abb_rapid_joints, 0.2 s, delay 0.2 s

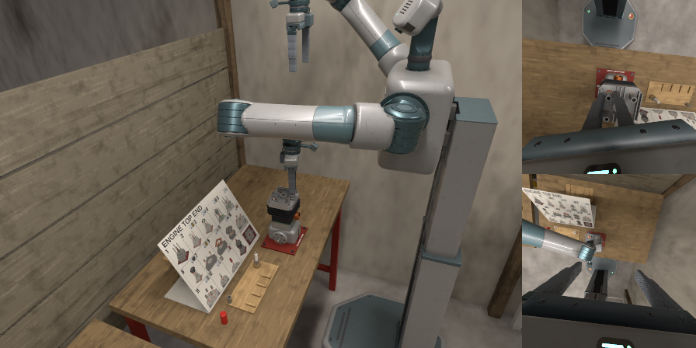R joints 134 24 -90 103 -47 97 -98, 438 -61 705, 0 0 -100, 0 -100 0, 128. L joints 95 18 -118 123 -101 66 -59, 436 42 240, 0 0 -100, -24 97 0, 23. Torso joints 924. Base. Camera 50 1110 977, 38 -78 -50, -91 -40 -6
T_ROB_R: MoveAbsJ [133.5,24.1,-90.4,102.9,-47.1,97.4,-98.4], vmax, fine, tool0;
T_ROB_R: g_MoveTo 128.0;
T_ROB_L: MoveAbsJ [95.5,17.8,-117.8,123.1,-100.7,65.5,-59.4], vmax, fine, tool0;
T_ROB_L: g_MoveTo 23.1;
Set_torso [924.1];
Set_base [0.0,0.0,0.0];

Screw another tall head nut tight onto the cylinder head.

T_ROB_R: MoveAbsJ [133.4,24.2,-90.4,103.1,-47.2,97.3,-98.3], vmax, fine, tool0;
T_ROB_L: MoveAbsJ [91.4,19.3,-113.2,122.8,-101.8,70.5,1.6], vmax, fine, tool0;
Set_torso [925.8];
